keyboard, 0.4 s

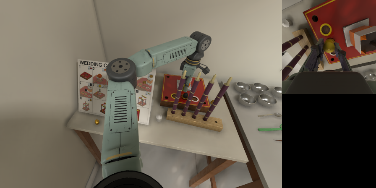R 245 449 527, 0 100 0, 52 0 86, 31. Base. Head -14 44. Camera 1346, 0 70 72, 100 0 0

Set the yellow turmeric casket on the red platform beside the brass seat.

> a28 f38 w4 x6
